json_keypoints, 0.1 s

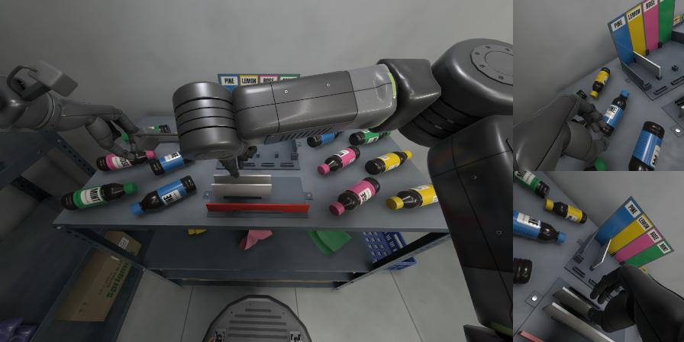R 423 61 986, 3 -10 -99, 100 1 3, 13, tips 15 33 124, 24 60 126, 6 61 125, -10 40 66, -21 39 60. L 425 291 1036, 0 -17 -98, -100 -1 0, 14, tips 15 -33 125, 24 -61 125, 7 -62 125, -10 -40 66, -21 -39 60. Base. Head 2 40. Camera 142 5 1289, 67 2 -74, 3 -100 0
{"right": {"points": [419.2, 73.5, 1105.4, 406.9, 61.1, 985.6, 439.4, 61.4, 986.6], "thumb": [15.2, 33.0, 124.5], "index": [23.8, 60.4, 125.8], "middle": [5.9, 60.6, 125.5], "ring": [-9.7, 40.4, 65.8], "little": [-21.4, 39.2, 60.0]}, "left": {"points": [424.3, 311.6, 1154.4, 407.8, 290.6, 1036.2, 441.4, 291.0, 1036.2], "thumb": [15.3, -32.6, 124.6], "index": [23.6, -61.0, 125.4], "middle": [6.5, -61.5, 125.5], "ring": [-9.6, -40.3, 65.7], "little": [-21.1, -39.3, 59.8]}, "base": [0.0, 0.0, 0.000], "head": [0.027, 0.703]}

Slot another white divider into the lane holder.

{"right": {"points": [419.1, 73.7, 1094.4, 407.1, 61.1, 974.5, 439.2, 61.5, 975.6], "thumb": [15.2, 33.2, 124.0], "index": [23.4, 59.9, 125.3], "middle": [5.9, 60.7, 125.6], "ring": [-9.8, 40.5, 66.4], "little": [-21.2, 39.2, 60.2]}, "left": {"points": [424.2, 311.8, 1154.2, 407.7, 290.8, 1036.0, 441.4, 291.2, 1036.1], "thumb": [15.3, -32.5, 124.6], "middle": [6.5, -61.6, 125.4], "ring": [-9.7, -40.4, 65.3], "little": [-21.8, -39.1, 59.3]}}
